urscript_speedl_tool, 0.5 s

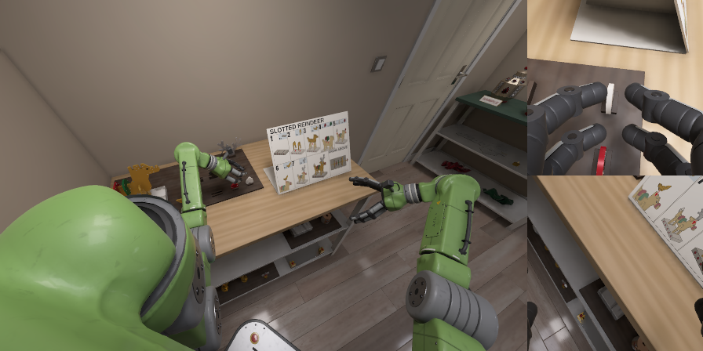R 329 535 409, -70 62 34, 20 -29 94, 126, tips 18 -74 147, 18 74 147, -18 74 147, -18 -74 147. L -101 576 580, 62 71 34, 48 -1 -88, 12, tips 19 14 146, 18 -14 147, -18 -14 146, -18 14 147. Base. Head 33 45. Camera 675, 0 71 70, 100 0 0

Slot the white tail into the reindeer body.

speedl(in_tool([0.000, 0.000, 0.000, 0.00, 0.00, 0.00]), a=5) # right
rq_move(0) # right
set_thumb([0.000, 0.000, 0.000]) # right
set_index([0.000, 0.000, 0.000]) # right
set_middle([0.000, 0.000, 0.000]) # right
set_ring([0.000, 0.000, 0.000]) # right
speedl(in_tool([0.037, -0.007, 0.066, -0.11, 0.00, 0.12]), a=5) # left
rq_move(230) # left
set_thumb([0.000, 0.000, 0.000]) # left
set_index([0.000, 0.000, 0.000]) # left
set_middle([0.000, 0.000, 0.000]) # left
set_ring([0.000, 0.000, 0.000]) # left
set_base([0.000, 0.000, 0.000])
set_head([0.00, 0.00])
